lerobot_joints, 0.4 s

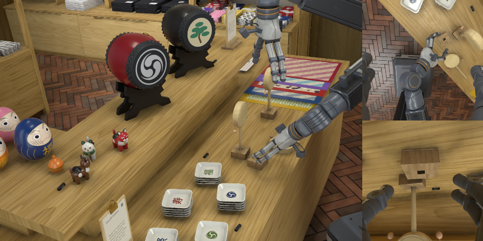R joints -16 71 62 -49 -61 -1, 596 -182 688, 44 -56 -71, 79 61 0, 79, tips 0 -48 145, 12 48 146, -12 47 146. L joints -23 113 276 0 -113 113, 640 -85 1045, 0 0 -100, 0 -100 0, 126, tips 0 75 145, 12 -74 147, -12 -74 147. Torso joints 510. Camera 1162 960 1535, -21 -85 -49, -96 28 -8
{"right_j1.pos": -15.9, "right_j2.pos": 70.9, "right_j3.pos": 62.3, "right_j4.pos": -48.5, "right_j5.pos": -61.1, "right_j6.pos": -0.9, "right_grip.pos": 62, "right_thumb_x.pos": 0.0, "right_thumb_y.pos": -48.1, "right_thumb_z.pos": 145.4, "right_index_x.pos": 11.5, "right_index_y.pos": 47.8, "right_index_z.pos": 146.5, "right_middle_x.pos": -11.5, "right_middle_y.pos": 47.4, "right_middle_z.pos": 146.4, "left_j1.pos": -23.4, "left_j2.pos": 112.9, "left_j3.pos": 276.5, "left_j4.pos": 0.0, "left_j5.pos": -112.8, "left_j6.pos": 113.4, "left_grip.pos": 100, "left_thumb_x.pos": 0.0, "left_thumb_y.pos": 75.2, "left_thumb_z.pos": 145.4, "left_index_x.pos": 11.5, "left_index_y.pos": -74.1, "left_index_z.pos": 146.5, "left_middle_x.pos": -11.5, "left_middle_y.pos": -74.1, "left_middle_z.pos": 146.5, "t1.pos": 509.6}

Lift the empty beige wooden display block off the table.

{"right_j1.pos": -14.2, "right_j2.pos": 67.2, "right_j3.pos": 78.9, "right_j4.pos": -50.2, "right_j5.pos": -57.4, "right_j6.pos": 1.2, "right_grip.pos": 55, "right_thumb_x.pos": 0.0, "right_thumb_y.pos": -45.5, "right_thumb_z.pos": 145.4, "right_index_x.pos": 11.5, "right_index_y.pos": 40.2, "right_index_z.pos": 146.4, "right_middle_x.pos": -11.5, "right_middle_y.pos": 39.8, "right_middle_z.pos": 146.4, "left_j1.pos": -23.4, "left_j2.pos": 112.9, "left_j3.pos": 276.5, "left_j4.pos": 0.0, "left_j5.pos": -112.8, "left_j6.pos": 113.4, "left_grip.pos": 100, "left_thumb_x.pos": 0.0, "left_thumb_y.pos": 75.2, "left_thumb_z.pos": 145.4, "left_index_x.pos": 11.5, "left_index_y.pos": -74.1, "left_index_z.pos": 146.5, "left_middle_x.pos": -11.5, "left_middle_y.pos": -74.1, "left_middle_z.pos": 146.5, "t1.pos": 509.7}
